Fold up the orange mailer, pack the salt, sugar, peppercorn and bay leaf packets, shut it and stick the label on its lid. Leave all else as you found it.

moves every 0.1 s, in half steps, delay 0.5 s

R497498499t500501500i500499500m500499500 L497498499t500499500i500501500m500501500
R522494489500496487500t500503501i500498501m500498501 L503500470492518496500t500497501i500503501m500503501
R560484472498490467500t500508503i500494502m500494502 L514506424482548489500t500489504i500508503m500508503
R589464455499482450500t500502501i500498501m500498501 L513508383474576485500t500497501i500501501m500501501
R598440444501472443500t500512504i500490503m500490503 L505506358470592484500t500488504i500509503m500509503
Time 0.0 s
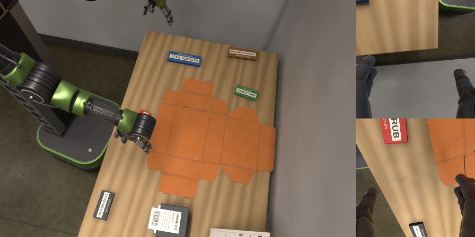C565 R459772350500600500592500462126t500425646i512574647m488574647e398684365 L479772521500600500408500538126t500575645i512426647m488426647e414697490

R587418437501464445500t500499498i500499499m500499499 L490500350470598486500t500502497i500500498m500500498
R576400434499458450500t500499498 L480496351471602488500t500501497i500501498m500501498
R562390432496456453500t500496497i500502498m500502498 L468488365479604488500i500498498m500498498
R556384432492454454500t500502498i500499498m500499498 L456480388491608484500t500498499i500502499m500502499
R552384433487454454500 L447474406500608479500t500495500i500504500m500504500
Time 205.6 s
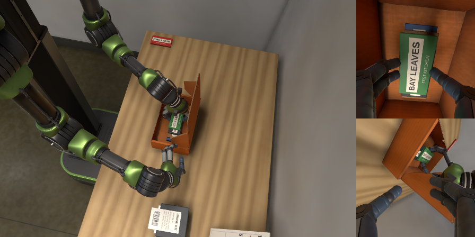C565 R505760334522553582447436555046t500468645i512531647m488531646e408720340 L505782383500600500598500478047t500532644i512468646m488468646e427720448

R512500590507514521500
R534498577508516525500
R547496563508516525500
R557492543505514523500
R558492528504510518500
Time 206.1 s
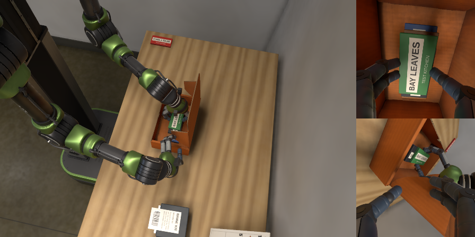C565 R503760345522553582450434556046t500468645i512531647m488531646e403721344 L505782383500600500598500478047t500532644i512468646m488468646e427720448

R556492514503508512500
R551494507t500500501
R535496502
hold
hold
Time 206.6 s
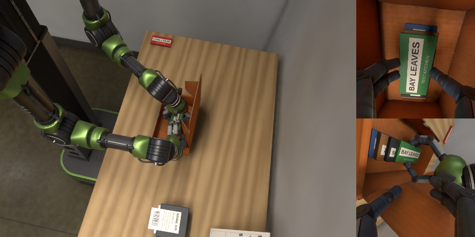C565 R509760360522553582467425557046t500468645i512531647m488531646e407720344 L505782383500600500598500478046t500531644i512468645m488468646e427720448

hold
hold
hold
hold
Rt500500499
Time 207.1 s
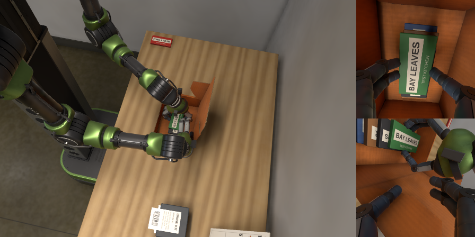C565 R518759361522553582473423557046t500468646i512531647m488531646e416719342 L505782383500600500598500478046t500531644i512468645m488468646e427720448

hold
hold
R500498500t500499500
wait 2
R496500499500498498500
R468504495499496494500
R436506488497492488500
R417510469496486480500
R417506449494482473500
R426502426494482473500
R438496414492484475500
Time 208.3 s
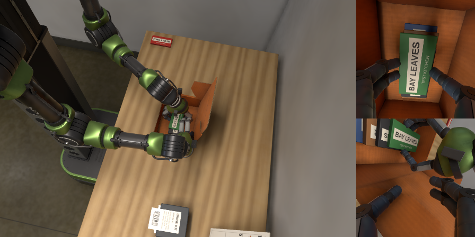C565 R518758362522553582473423557046t500468645i512531647m488531646e416719342 L505782383500600500598500478046t500531644i512468645m488468646e427720448

R458496432
hold
R493498485499498496500
hold
hold
